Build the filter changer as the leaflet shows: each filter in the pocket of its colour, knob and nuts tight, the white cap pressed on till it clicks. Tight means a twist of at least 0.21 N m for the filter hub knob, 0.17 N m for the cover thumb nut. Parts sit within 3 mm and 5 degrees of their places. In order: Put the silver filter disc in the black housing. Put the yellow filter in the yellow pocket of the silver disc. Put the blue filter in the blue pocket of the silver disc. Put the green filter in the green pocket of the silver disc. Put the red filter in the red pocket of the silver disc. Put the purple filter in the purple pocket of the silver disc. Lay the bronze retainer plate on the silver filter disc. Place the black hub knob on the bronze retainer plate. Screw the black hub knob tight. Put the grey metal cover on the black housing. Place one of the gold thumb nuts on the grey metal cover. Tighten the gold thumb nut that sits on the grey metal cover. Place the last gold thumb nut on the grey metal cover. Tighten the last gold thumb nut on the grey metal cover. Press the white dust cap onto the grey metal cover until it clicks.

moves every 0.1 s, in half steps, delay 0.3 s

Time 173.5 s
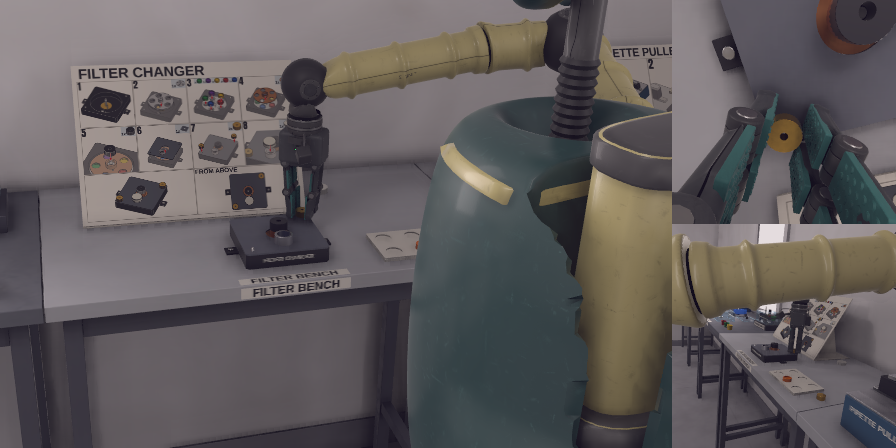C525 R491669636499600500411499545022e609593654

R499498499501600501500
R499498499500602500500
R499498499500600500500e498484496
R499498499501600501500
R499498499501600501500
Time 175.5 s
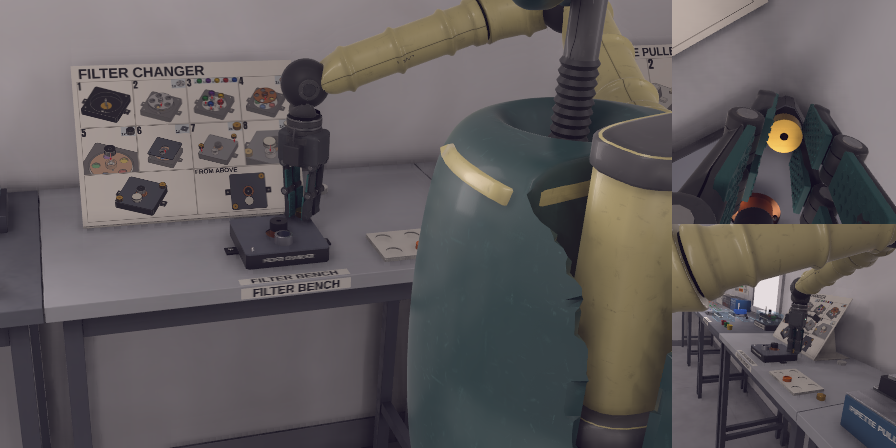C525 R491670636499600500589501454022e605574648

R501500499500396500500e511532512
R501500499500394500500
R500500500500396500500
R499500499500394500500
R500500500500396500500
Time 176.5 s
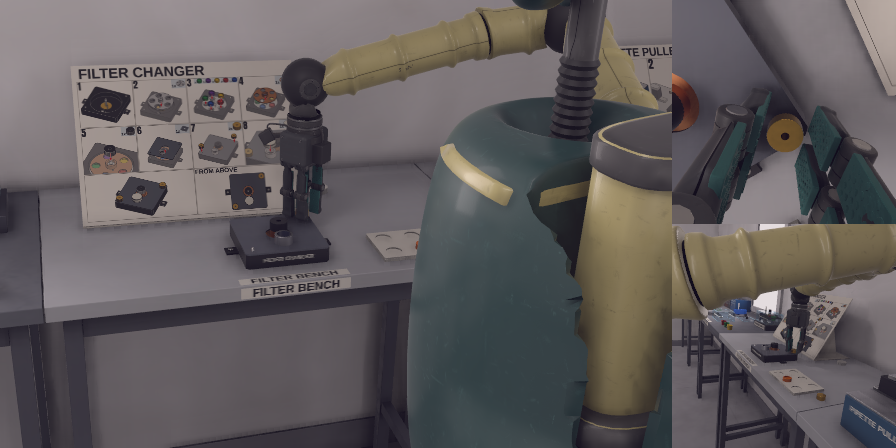C525 R491669636499600500527500596031e608586652

R499500499501400499500
R500502500501400499500
R499498499500400500500e503522506
R499498499500400500500
R500502500500400500500
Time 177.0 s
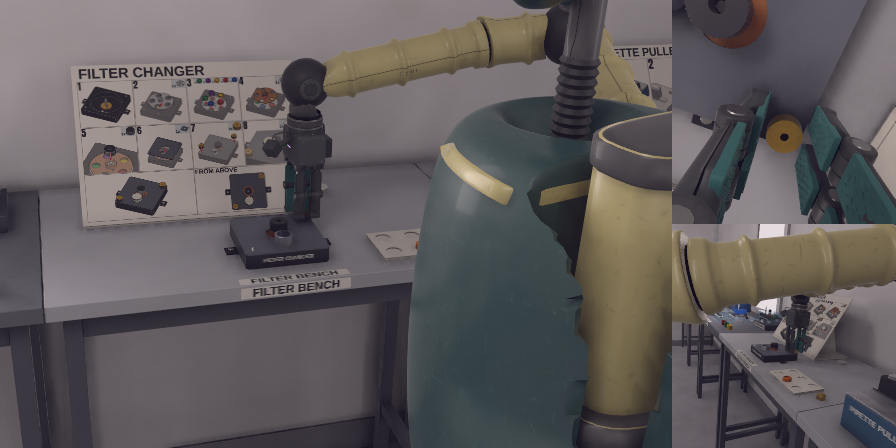C525 R491669636499600501437499578031e609591653

R500500500500398500500
R500500500501400499500e502520504
R500500500501400499500
R500500500499400499500
R500498500500418500488
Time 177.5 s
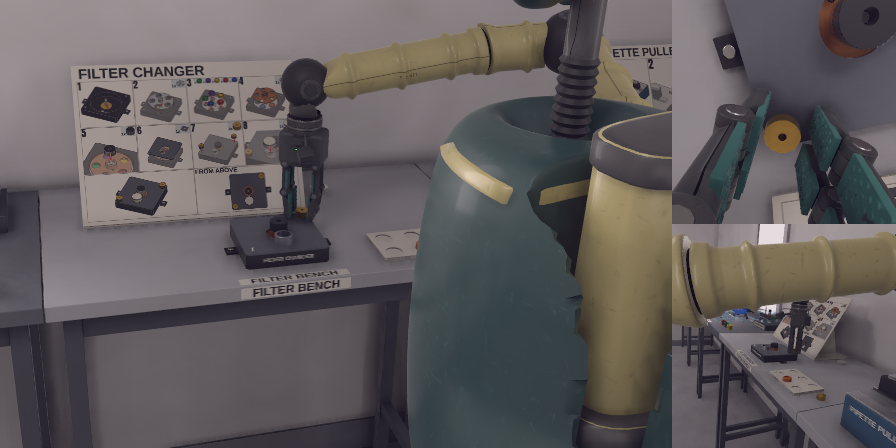C525 R491669636499600500400499504031e610596654

R499500499500464500500
R500502497500516500500
R499500499500562500500
R499500499500590500500e499492499
R499500499500600500500
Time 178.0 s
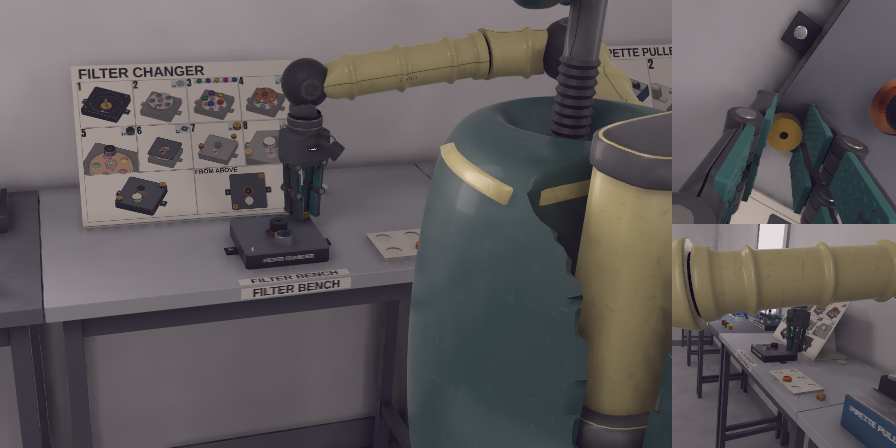C525 R491669636499600500416499445022e610597655

R499500499500602500500
R499500499500602500500
R499500499500602500500e500488497
R499500499500600500500
R499500499500602500500
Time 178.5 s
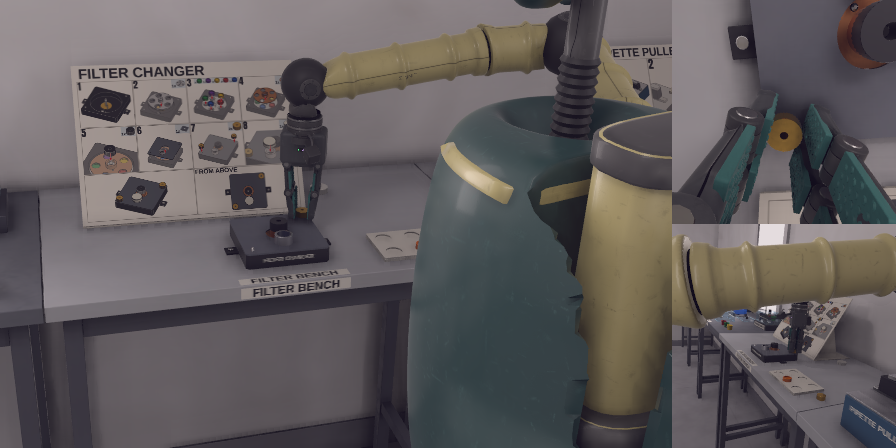C525 R491669636499600500404499527022e609593654

R499500499501602501500e500486497
R499500499501600501500
R499500499500602500500
R499500499500600500500
R499500499500600500500
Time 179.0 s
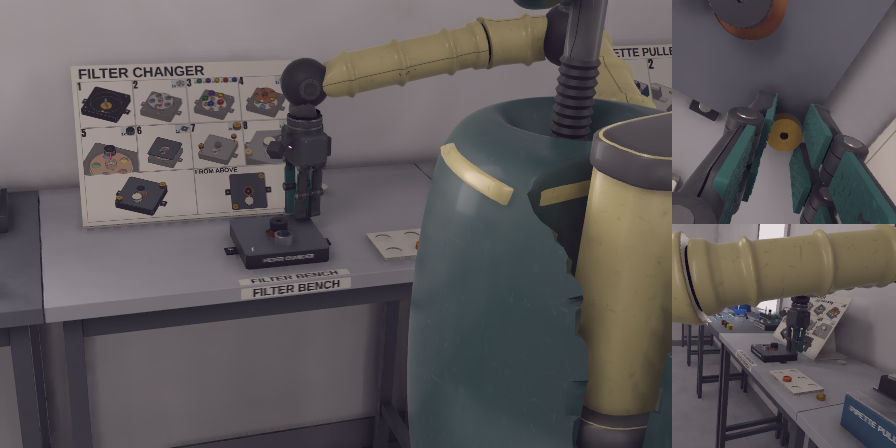C525 R491669636499600501475499597022e609589653

R499500499501602501500e498486496
R499500499501602501500
R499500499499604501500
R499500499499602501500
R499500499500604500500
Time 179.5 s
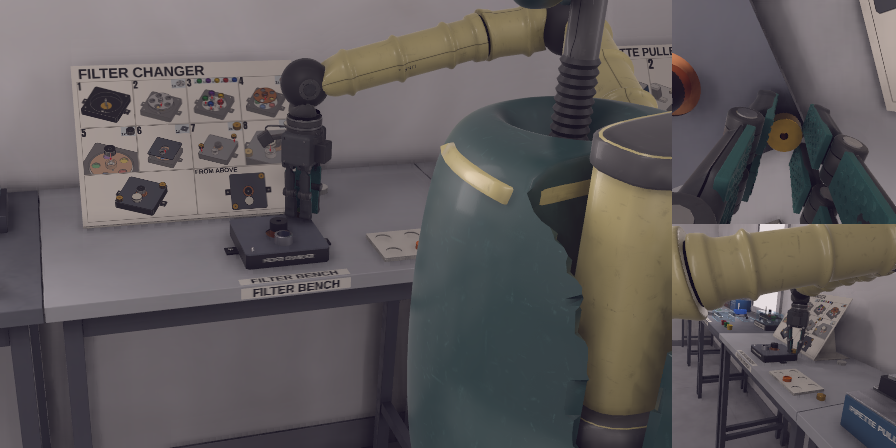C525 R491669636499600501557500582022e608584651

R499500499500604500500
R499500499500606500500e494478492
R499500499500606500500
R499500499500578500500
R499500499500536500500
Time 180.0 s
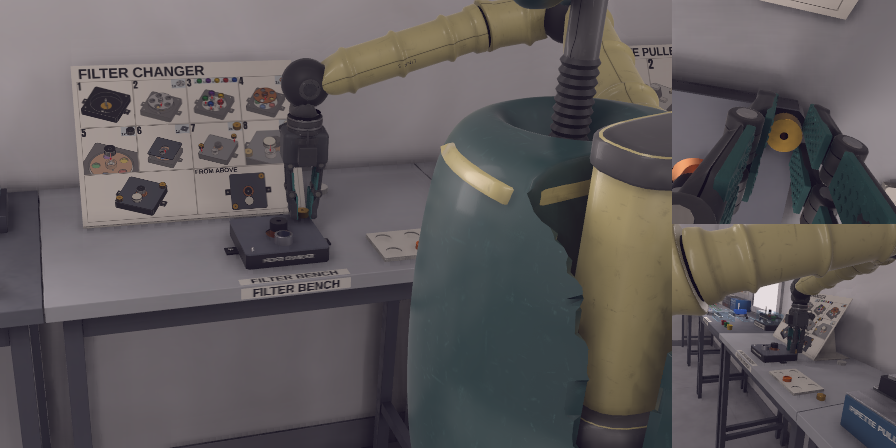C525 R491669636499600500599501488022e606577649

hold
hold
R499500499500492500514
R499500499500478500509
R499500499500444500500
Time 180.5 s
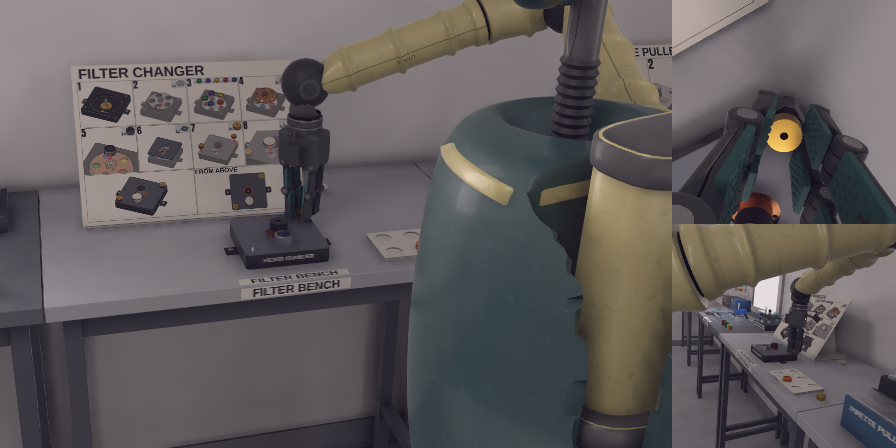C525 R491669636499600500589501454022e605574648

R500500500500412500500e509528511
R500500500500396500500
R500500500500394500500
R500500500500394500500
R500500500500394500500e508528510
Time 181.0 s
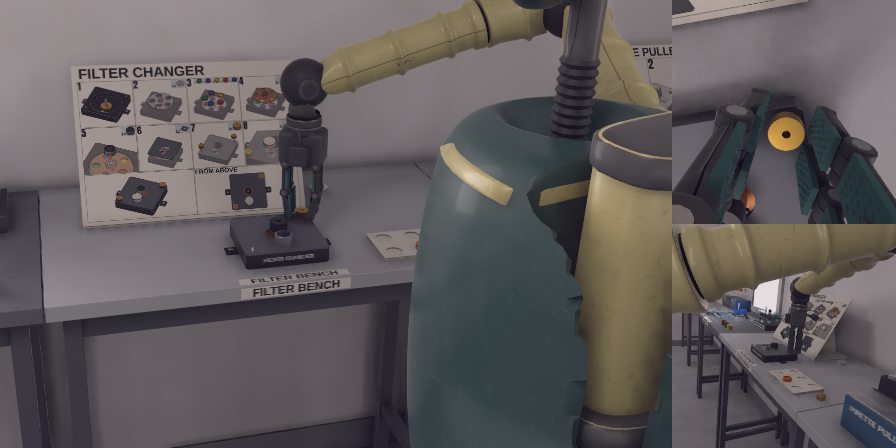C525 R491669636499600500599501511031e606579650

R500500500500396500500
R499500499500400500500
R500500500501398499500
R500500500500400500500e505524507
R500500500500400500500
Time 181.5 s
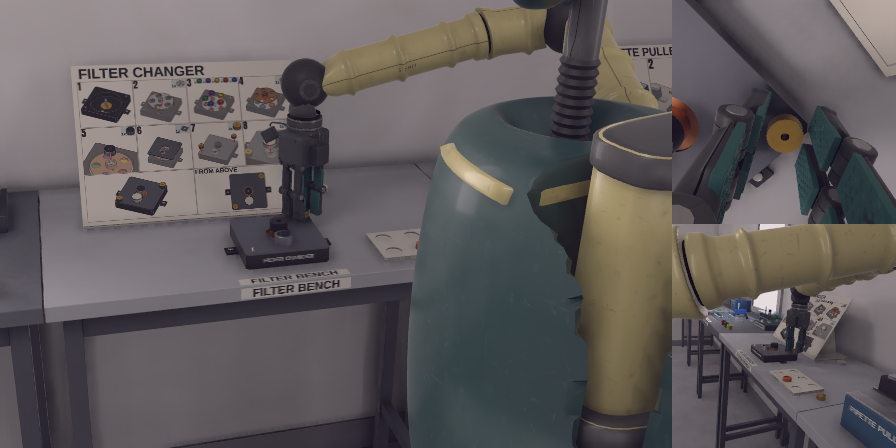C525 R491670636499600500553501585031e608585652

R500500500500398500500
R500500497500400500500
R499500499500400500500e503522506
R500500500500398500500
R500500500500400500500
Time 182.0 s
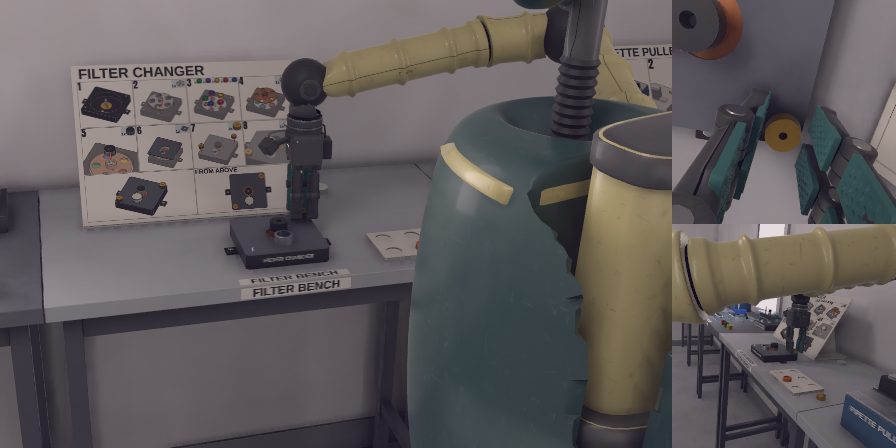C525 R491670636499600500454499589031e609590653

R499500499500400500500
R499498499501398499500e502518504
R500500500501400499500
R500502500500400500500
R500500500500400500500
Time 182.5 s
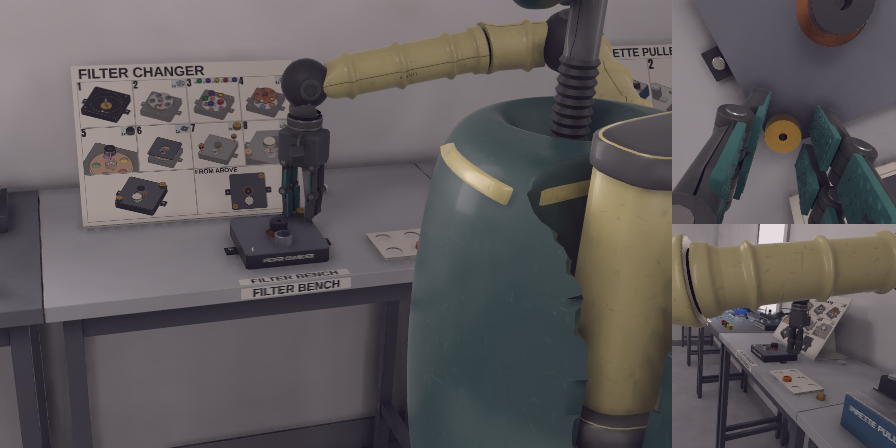C525 R491669636499600500401499513031e609595654

R500500500500420500488
R499500499500466500500
R499500499500514500500e497502500
R500498497500562500500
R500498497500592500500
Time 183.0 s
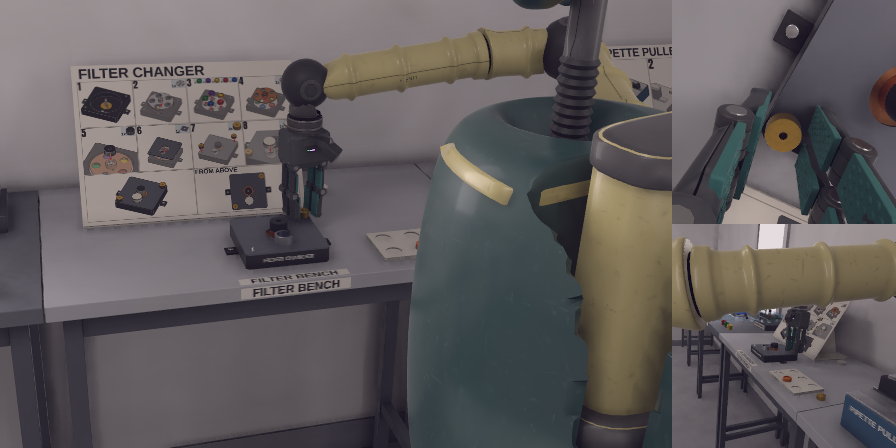C525 R491670636499600500417499444023e610598655

R499498499500602500500e494490497
R499498499500602500500
R499498499500602500500
R499498499500602500500
R499498499500602500500e500488497
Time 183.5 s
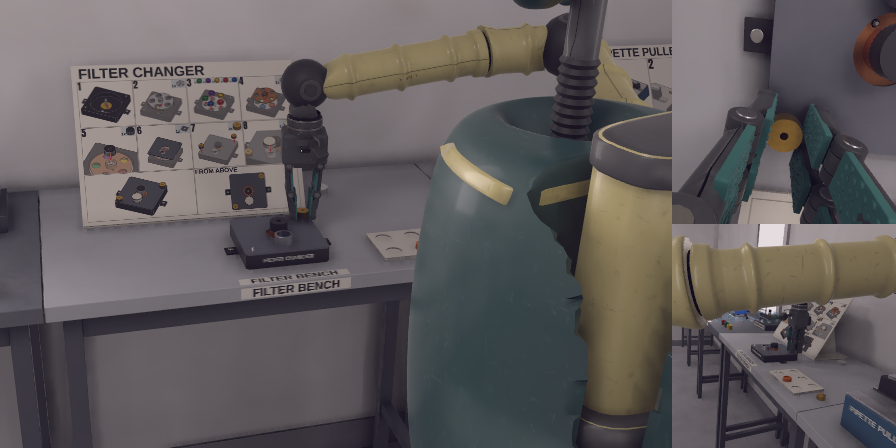C525 R491670636499600501400499508022e609595654

R499498499501600501500
R499498499501602501500
R499498499501600501500
R499498499500600500500e500486497
R499498499499600501500
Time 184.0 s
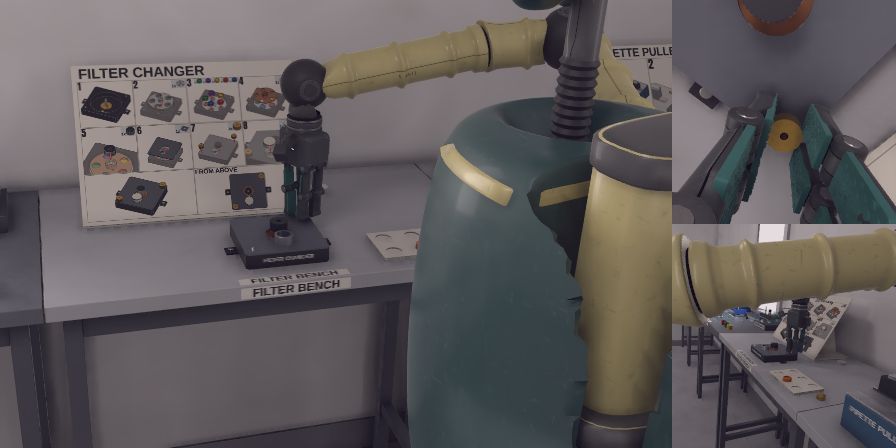C525 R491670636499600501449499586022e609590653

R499498499500600503500
R499498499501602501500
R499498499500600500500
R499498499500602500500e494482495
R499498499500604500500
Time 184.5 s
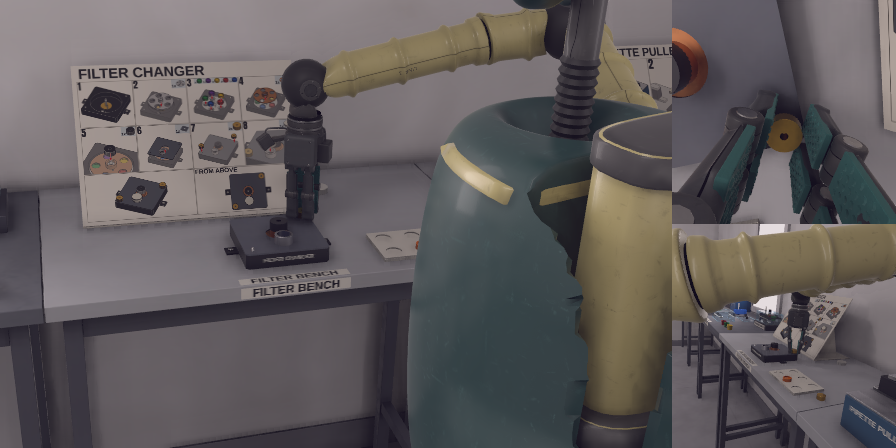C525 R491670636499600500540500592022e608585652

R499498499500606500500
R499498499500606500500
R499498499500606500500e494478492
R499498499500606500500
R499498499500578500500
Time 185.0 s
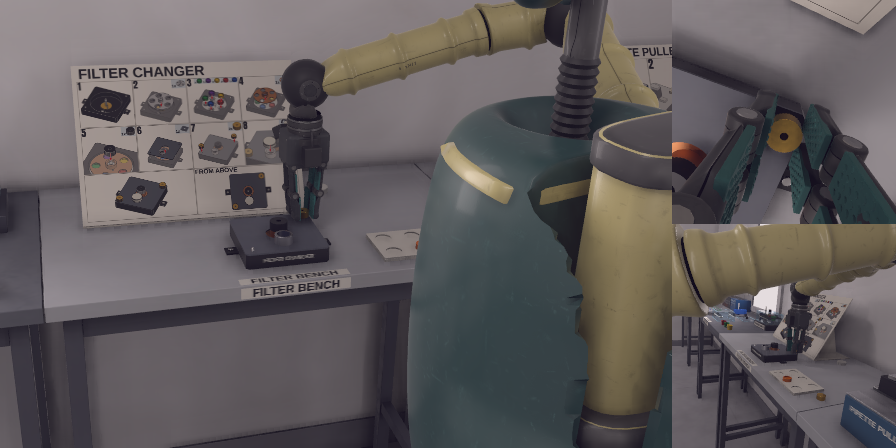C525 R491670636499600500598501517022e606579650

R499498499500534500500
hold
hold
R499498499500492500509
R499498499500478500500
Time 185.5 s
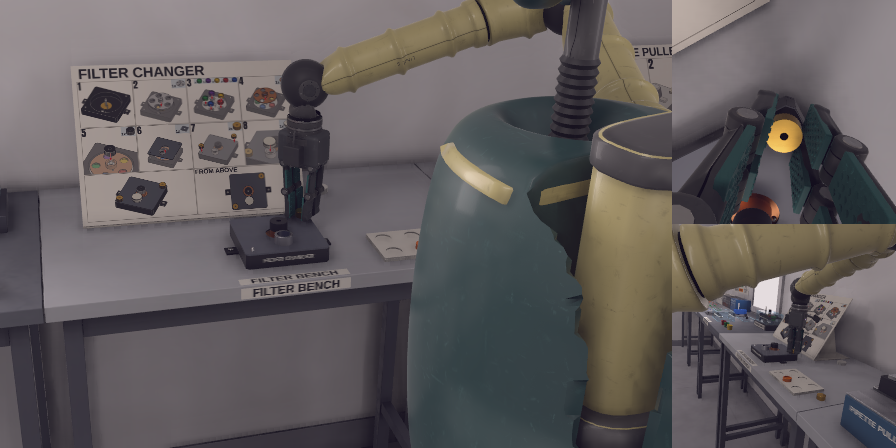C525 R491670636499600500589501454022e605575648

R500500500500444500500
R500502500500412500500e509528511
R500500500500396500500
R500500500500394500500
R500500500500396500500
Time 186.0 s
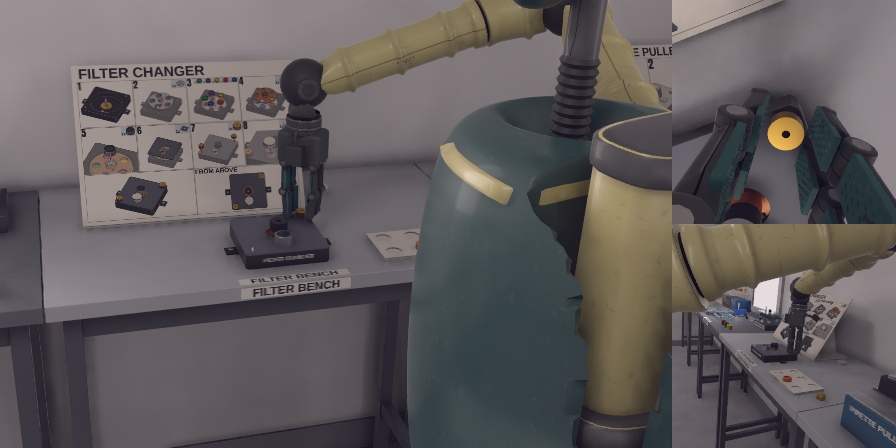C525 R491670636499600500598501482031e606578649

R500500500500396500500e506526508
R500500500500396500500
R500500500500398500500
R501500499500400500500e505522507
R500500497500400500500
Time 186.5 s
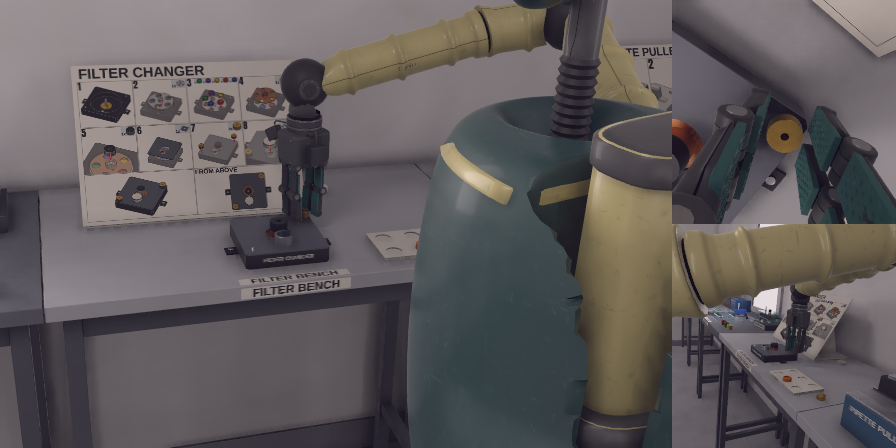C525 R491670636499600500561501579031e608585651

R500500500500400500500
R499500499500400500500e502520504
R499500499501400499500
R500500500500398500500
R500498500500400500500e503520506
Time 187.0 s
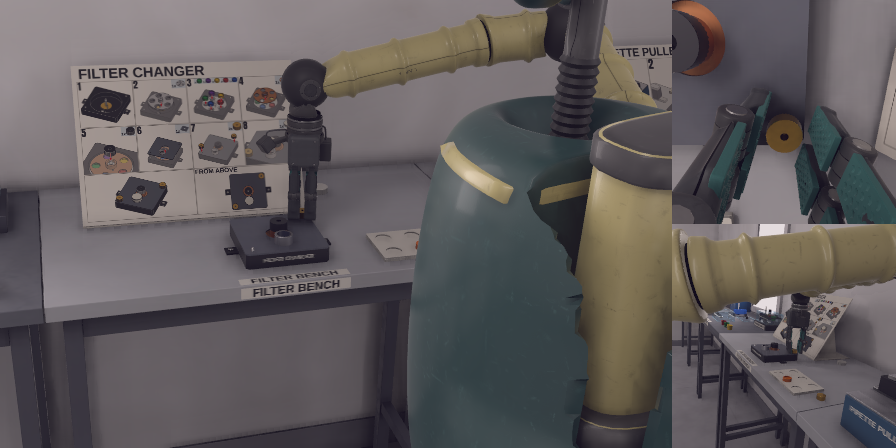C525 R491670636499600500472500596031e609590653

R500500500500400500500
R499502499500400500500
R499500499500400500500
R500500500501400499500e500516503
R500500500501400499500
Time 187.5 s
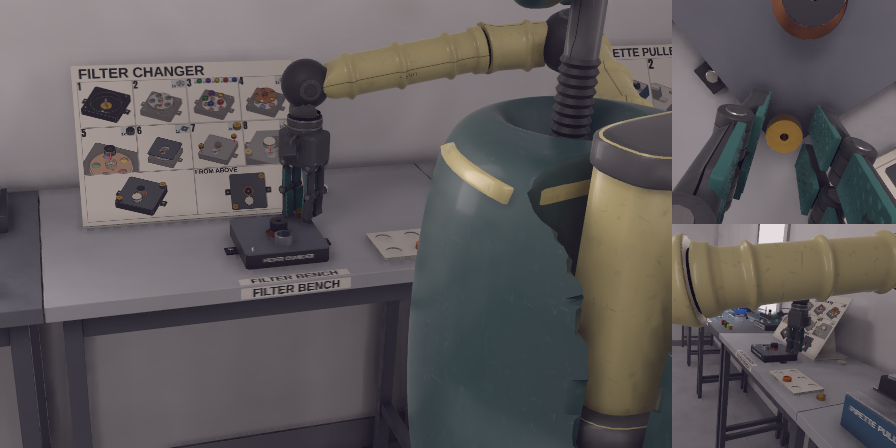C525 R491670636499600500405499532031e609594654

R500500500500400500500
R500498500500420500488
R500500500500464500500
R499500499500514500500
R499500499500562500500e500498500
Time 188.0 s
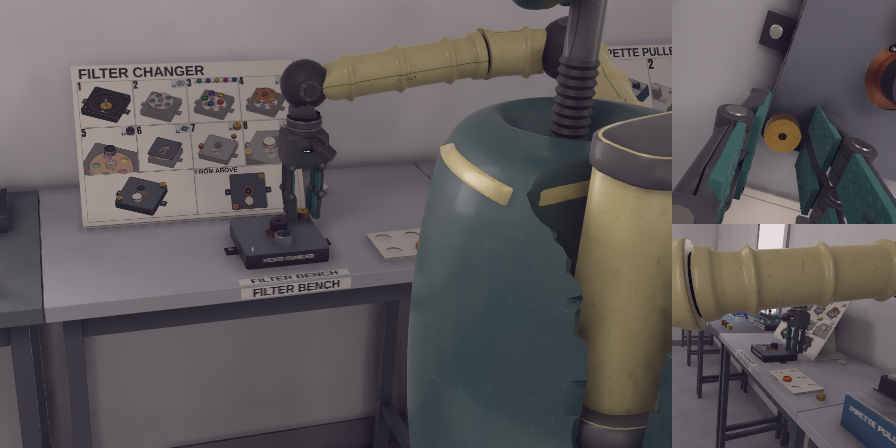C525 R491670636499600500413499451031e610598655

R499500499500590500500
R499500499500602500500
R499500499500602500500
R499500499500600500500e501490499
R499500499500600500500
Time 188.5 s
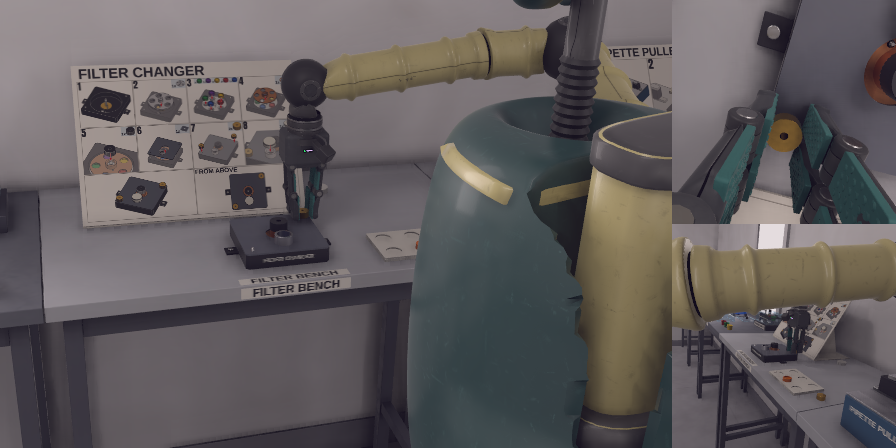C525 R491670636499600500401499489022e609596654

R499500499501600501500
R499500499501600501500
R499500499499602501500e500488497
R499500499499602501500
R499500499500600500500
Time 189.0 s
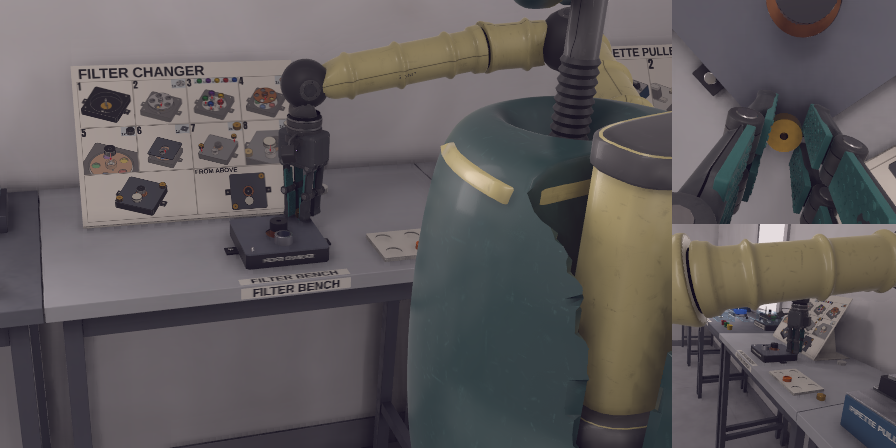C525 R491670636499600501441499581022e609591653

R499500499500600500500e494484495
R499500499500600500500
R499500499501602501500
R499500499501600501500e497482494
R499500499500602500500
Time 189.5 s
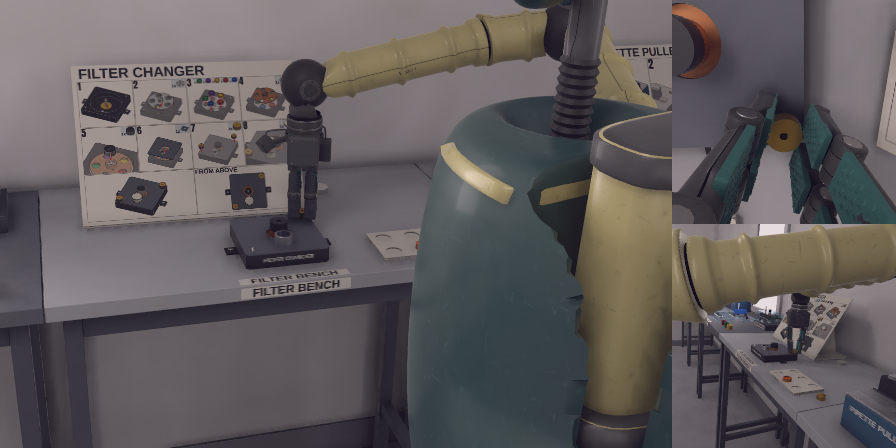C525 R491670636499600500532500595022e608587652

R499500499500604500500
R499500499500606500500e495478493
R499500499500604500500
R499500499500604500500
R499500499500604500500e494476492
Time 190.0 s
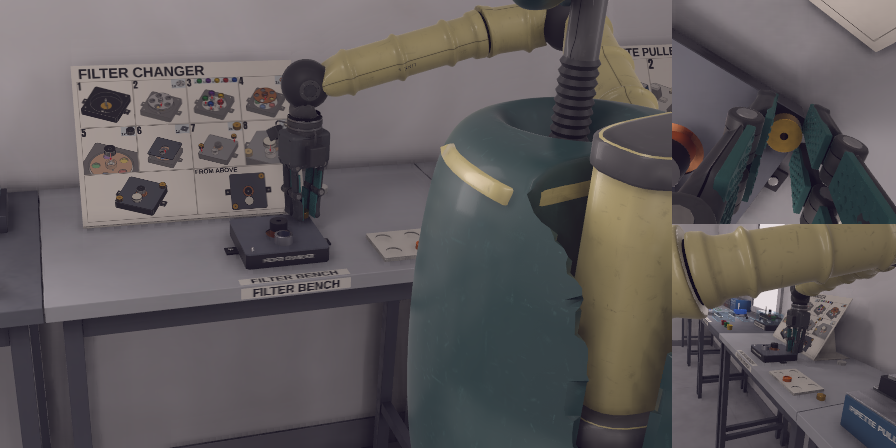C525 R491670636499600500596501527022e607581650

R499500499500578500500
R499500499500536500500
hold
hold
R499500499500492500509
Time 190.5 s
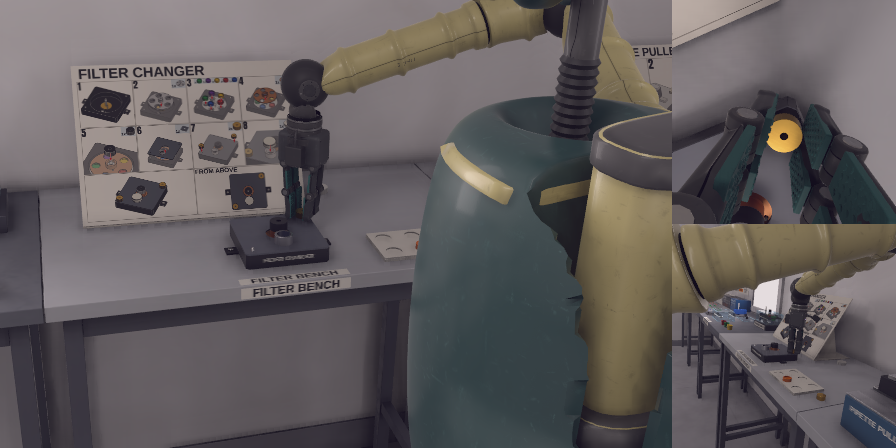C525 R491670636499600500589501455022e605576648

R499500499500478500500
R500500500500444500500
R500500500500412500500
R500498500500398500500e509530511
R500498500500394500500
